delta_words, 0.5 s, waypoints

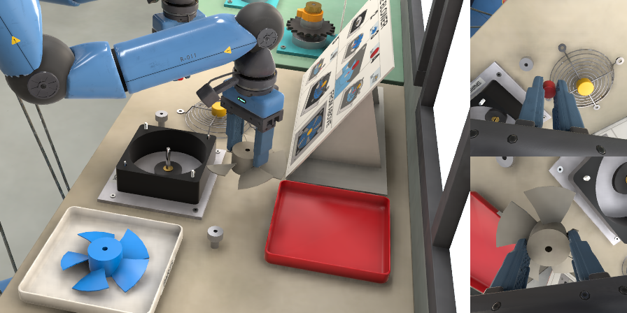R 61 626 898, 0 100 0, -71 0 70, 51. L -73 626 1160, 0 100 0, 86 0 51, 17. Base. Camera 746, 4 58 81, 100 -6 0

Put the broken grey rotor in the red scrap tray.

R right 137 down 2 near 68 cw 11 close 9 L right 0 close 17 B500500500
